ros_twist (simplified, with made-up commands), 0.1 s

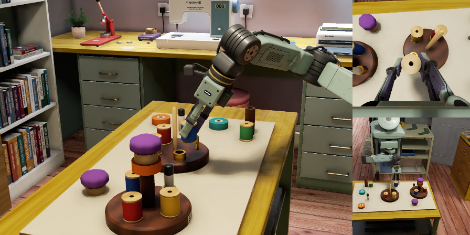R 758 -7 132, 50 -8 -86, -17 -99 -1, 40. Base. Camera 562 1062 537, 20 -92 -33, -98 -20 -2

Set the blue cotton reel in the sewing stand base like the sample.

twist: {linear: {x: -0.023, y: -0.159, z: 0.013}, angular: {x: 0.02, y: 0.00, z: 0.20}}
gripper: {position: 0.035}
cmd_vel: {linear: {x: 0.000, y: 0.000}, angular: {z: 0.00}}
